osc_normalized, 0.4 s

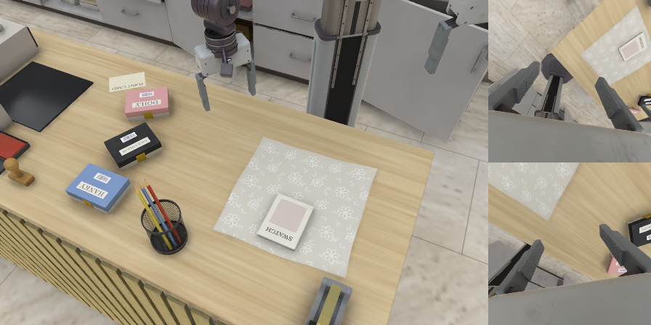R 324 -456 167, 6 4 -100, 24 -97 -2, 104. L 512 -55 343, 0 0 -100, 0 -100 0, 104. Camera 1023 -510 795, -62 7 -78, 16 99 -4

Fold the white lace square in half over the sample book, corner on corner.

[0.000, 0.252, -0.325, 0.053, -0.138, 0.616, -1.00, -0.003, 0.001, -0.003, 0.000, 0.000, 0.000, -1.00]
